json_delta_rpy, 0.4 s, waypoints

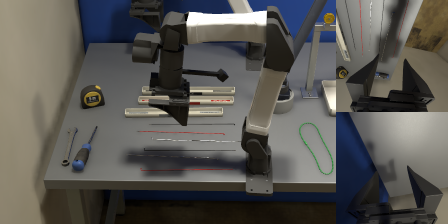R 397 -294 121, -2 2 -100, 0 100 2, 75. L 260 294 163, 9 4 -100, -9 100 3, 64. Camera 146 1461 1015, 11 -81 -58, -99 -11 -3

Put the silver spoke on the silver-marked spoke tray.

{"left": {"position": {"x": -2.5, "y": -21.7, "z": -14.0}, "rotation": {"roll": -0.3, "pitch": 0.6, "yaw": -0.7}, "grip": 0.32}}
